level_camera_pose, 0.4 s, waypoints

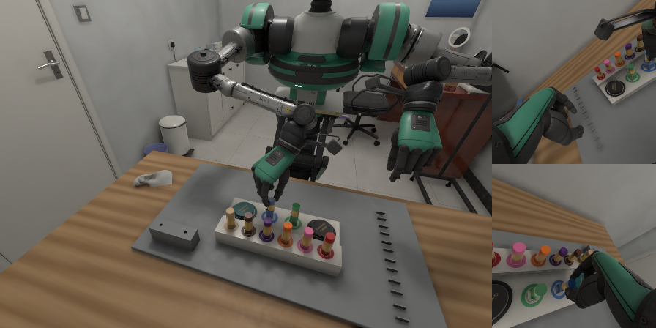R 62 412 411, 0 100 -2, -82 -1 -58, 7, tips 15 30 124, 16 59 126, 6 45 63, -10 43 56, -22 42 51. L 343 321 415, 0 100 1, 31 -1 95, 15, tips 15 -26 125, 16 -68 126, 6 -43 74, -10 -40 66, -21 -39 60. Base. Camera 1292, 0 59 81, 100 0 0
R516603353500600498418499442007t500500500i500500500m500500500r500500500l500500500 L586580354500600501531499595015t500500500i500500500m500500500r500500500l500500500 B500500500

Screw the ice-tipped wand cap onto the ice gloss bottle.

R516603353499600499407499463011t500498500i500503500r500499500 Lr500500499
